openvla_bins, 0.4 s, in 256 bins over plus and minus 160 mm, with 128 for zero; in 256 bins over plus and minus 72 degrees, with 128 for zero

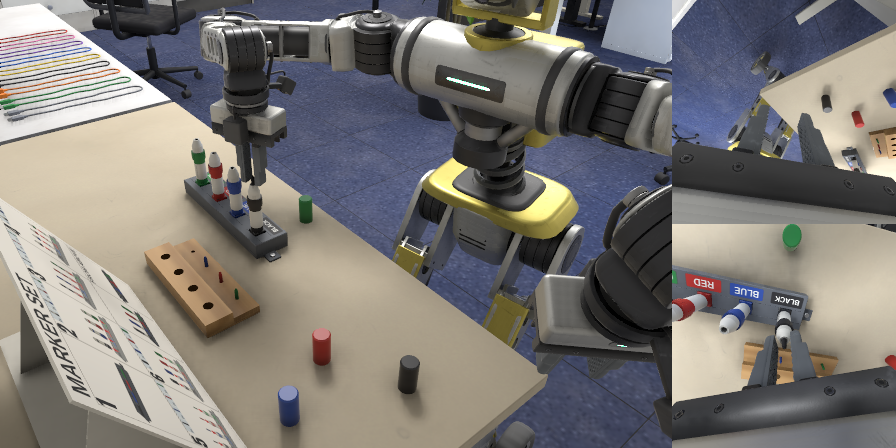R -137 -80 917, -1 82 57, 89 27 -37, 16. L 215 126 506, 4 54 84, -99 -7 9, 35. Base. Camera 601, 1 -82 -57

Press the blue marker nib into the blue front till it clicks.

107 114 93 128 128 128 47 128 128 128 128 128 128 82 128 128 128
